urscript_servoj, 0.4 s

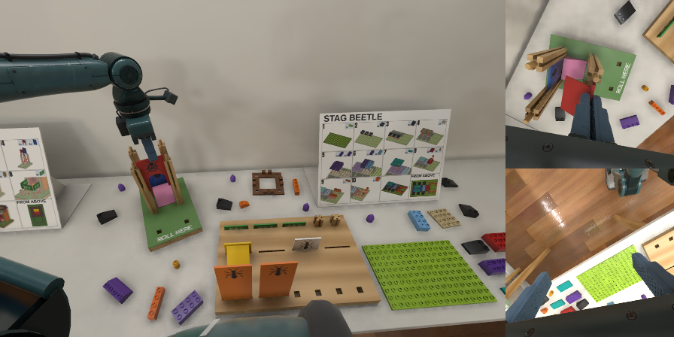R joints 38 111 -32 133 -73 83 -150, 271 -388 281, 1 1 -100, 0 100 1, 110. L joints 118 62 -125 90 103 -80 155, 477 395 230, 0 0 -100, -74 -67 0, 3. Torso joints 408. Base. Camera 110 23 583, 72 20 -66, 27 -96 0
servoj([0.6661, 1.9435, -0.5650, 2.3251, -1.2674, 1.4571, -2.6216]) # right
rq_move(0) # right
servoj([2.0549, 1.0775, -2.1874, 1.5725, 1.7987, -1.3955, 2.7107]) # left
rq_move(248) # left
set_torso([0.408])
set_base([0.000, 0.000, 0.0000])

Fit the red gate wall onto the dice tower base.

servoj([0.6665, 1.9444, -0.5684, 2.3256, -1.2687, 1.4543, -2.6226]) # right
servoj([1.8291, 1.0725, -2.1450, 1.5559, 1.7078, -1.2292, 2.7293]) # left
rq_move(255) # left
